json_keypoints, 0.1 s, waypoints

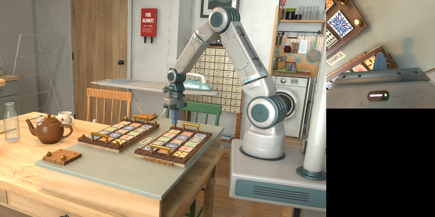R 443 -257 164, 0 0 -100, -62 -79 0, 0. Base. Camera 201 1093 556, 21 -95 -23, -97 -23 4
{"arm": {"points": [442.8, -257.0, 284.0, 449.0, -249.3, 164.0, 436.6, -265.0, 164.0]}, "base": [0.0, 0.0, 0.000]}

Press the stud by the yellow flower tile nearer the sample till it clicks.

{"arm": {"points": [441.7, -255.6, 268.5, 448.2, -248.4, 148.4, 435.8, -264.1, 148.5]}, "base": [0.3, 0.0, -0.001]}
